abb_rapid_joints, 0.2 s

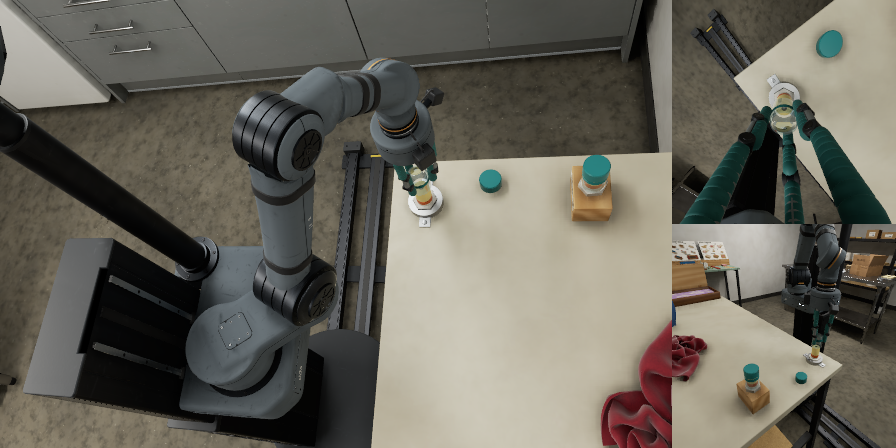R joints -36 -24 18 118 -13 52 127, 340 360 116, -1 0 -100, 99 15 -1, 40. Torso joints 754. Base. Camera 522 -160 1116, -30 37 -88, 95 10 -28
MoveAbsJ [-35.7,-24.2,17.9,117.8,-13.0,51.8,127.3], vmax, fine, tool0;
g_MoveTo 39.7;
Set_torso [753.8];
Set_base [0.0,0.0,0.0];

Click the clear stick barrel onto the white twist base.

MoveAbsJ [-35.7,-24.2,18.9,118.7,-12.4,49.6,127.9], vmax, fine, tool0;
g_MoveTo 30.3;
